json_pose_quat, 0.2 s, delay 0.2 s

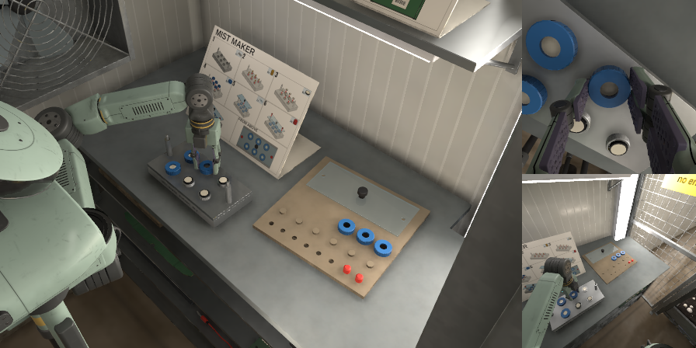R 649 123 68, 0 0 -100, 61 -79 0, 42. Camera 33 -721 1074, 49 50 -71, 71 -70 0
{"arm": {"position": [0.649, 0.123, 0.068], "rotation": [0.002, -0.947, -0.321, 0.000], "gripper": 0.042}}

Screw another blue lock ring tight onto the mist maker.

{"arm": {"position": [0.650, 0.122, 0.067], "rotation": [0.002, -0.992, 0.126, -0.001], "gripper": 0.037}}
